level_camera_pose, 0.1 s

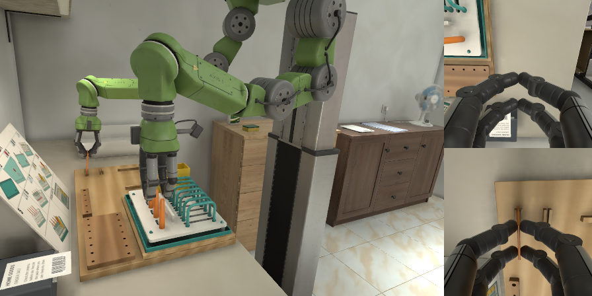R -510 381 1108, -8 100 -4, 89 10 45, 1, tips 19 -7 147, 18 10 147, -18 9 147, -18 -7 147. L -112 259 536, 0 100 0, 44 0 -90, 0, tips 19 6 146, 18 -7 146, -18 -6 146, -18 7 146. Base. Camera 1274, 2 28 96, 100 -7 0
R372595527492600496589510545001t500500500i500500500m500500500r500500500 L472565384500600500544500410000t500500500i500500500m500500500r500500500 B500500500

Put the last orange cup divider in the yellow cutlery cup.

R372590527492600496589510545000t500511494i500485492m500485492r500514492 Lt500498499i500503499m500503498r500497499
